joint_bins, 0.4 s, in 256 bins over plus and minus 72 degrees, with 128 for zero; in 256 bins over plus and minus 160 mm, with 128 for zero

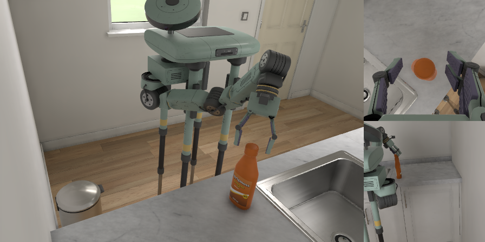R joints -115 101 33 47 106 109 28, 219 671 233, 43 34 -84, 63 -78 1, 78. Torso joints 591. Camera 747 1144 679, -45 -75 -49, -87 48 7

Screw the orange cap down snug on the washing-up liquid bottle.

128 124 116 140 135 131 118 174 128
